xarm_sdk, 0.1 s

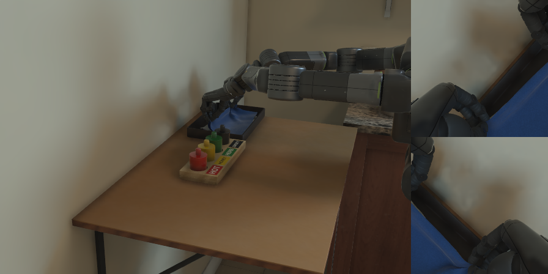R 669 -223 956, 20 1 -98, 96 19 20, 0, tips 17 38 123, 24 51 125, 3 44 123, -10 43 56, -22 42 51. L 667 -43 954, 20 1 -98, -96 21 -19, 0, tips 17 -48 121, 24 -59 125, 5 -54 124, -10 -43 56, -22 -42 51. Base. Camera 35 1496 1531, 36 -86 -36, -92 -40 1
right.set_servo_cartesian([669.3, -222.8, 956.2, 168.3, 1.8, 101.0])
right.set_gripper_position(0)
right.move_thumb(17.5, 37.6, 122.9)
right.move_index(23.6, 50.7, 124.8)
right.move_middle(3.1, 44.4, 123.0)
right.move_ring(-9.8, 43.0, 56.1)
right.move_little(-21.7, 41.6, 51.0)
left.set_servo_cartesian([666.8, -43.2, 953.8, -168.7, 3.1, -101.6])
left.set_gripper_position(0)
left.move_thumb(17.5, -47.5, 120.9)
left.move_index(24.4, -58.6, 125.2)
left.move_middle(5.3, -54.2, 123.8)
left.move_ring(-10.1, -43.0, 55.8)
left.move_little(-22.0, -42.1, 50.9)
base.move(0.0, 0.0, 0.0)

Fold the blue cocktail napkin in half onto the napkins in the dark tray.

right.set_servo_cartesian([675.0, -223.4, 950.7, 166.8, 1.9, 100.9])
right.move_thumb(17.2, 53.6, 116.2)
right.move_index(21.0, 42.0, 121.3)
right.move_middle(4.7, 39.6, 120.0)
right.move_ring(-10.1, 42.8, 56.5)
right.move_little(-21.3, 41.5, 51.4)
left.set_servo_cartesian([676.4, -42.3, 948.6, -166.9, 3.7, -101.5])
left.move_thumb(17.5, -58.2, 115.8)
left.move_index(21.8, -48.2, 120.8)
left.move_middle(5.2, -47.6, 120.5)
left.move_ring(-10.0, -42.6, 55.9)
left.move_little(-21.6, -42.1, 50.8)
